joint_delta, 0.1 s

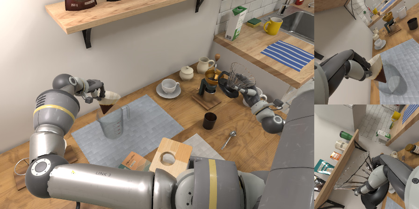R joints 68 37 -70 115 139 34 23, 630 38 359, 26 90 35, 97 -24 -9, 65, tips 12 -3 105, 17 78 106, 3 71 106, -10 71 102, -23 77 90. L joints 137 96 -119 83 -64 53 138, 543 568 269, 16 -6 -99, -92 34 -17, 0, tips 12 -32 104, 20 -43 105, 6 -42 105, -9 -36 47, -18 -35 43. Torso joints 211. Camera -49 266 894, 69 8 -72, 14 -99 2

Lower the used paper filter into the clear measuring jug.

R500500500500501501500485t502526501i501480500m500493499r500500500l499500500 L476498484502509472486500t500490497i499504498m499506497r500501500l500500500
